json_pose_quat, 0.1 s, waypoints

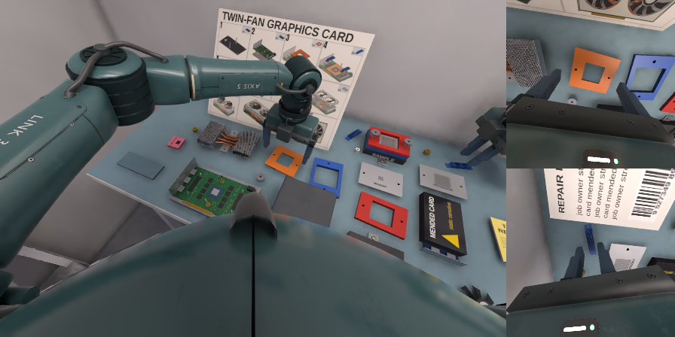R 449 -583 44, 0 -1 -100, -100 9 0, 26. L 465 -87 51, 0 1 -100, -51 -86 0, 104. Base. Head 0 54. Camera 102 0 475, 58 0 -81, 0 -100 0
{"right": {"position": [0.449, -0.583, 0.044], "rotation": [0.001, 0.676, -0.737, 0.004], "gripper": 0.026}, "left": {"position": [0.465, -0.087, 0.051], "rotation": [0.002, -0.965, 0.262, 0.001], "gripper": 0.104}, "base": [0.000, 0.000, 0.000], "head": [0.001, 0.949]}

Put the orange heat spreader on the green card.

{"right": {"position": [0.449, -0.582, 0.045], "rotation": [0.002, 0.680, -0.733, 0.002]}, "left": {"position": [0.464, -0.092, 0.022], "rotation": [-0.001, -0.960, 0.281, -0.001]}, "head": [-0.006, 0.948]}
